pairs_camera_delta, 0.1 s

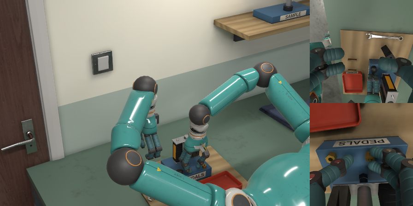R 142 234 1666, -4 83 56, -90 22 -39, 22, tips 0 -20 145, 12 20 147, -12 18 146. L -26 160 1460, 1 88 48, -44 -43 79, 45, tips 0 32 129, 12 -30 131, -12 -30 131. Base. Camera 1962, -1 -87 -49

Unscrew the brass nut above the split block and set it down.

R: position x=+2 y=-1 z=+0 rotation rx=+0.0 ry=+0.3 rz=-0.5 grip=+1 thumb thumb_x=+0 thumb_y=+0 thumb_z=+0 index index_x=+0 index_y=-4 index_z=-1 middle middle_x=+0 middle_y=+5 middle_z=+2 | L: position x=+0 y=+0 z=+0 grip=+1 thumb thumb_x=+0 thumb_y=+0 thumb_z=+0 index index_x=+0 index_y=-1 index_z=+0 middle middle_x=+0 middle_y=-1 middle_z=+0 | base forward=+0 left=+0 turn_left=+0.0
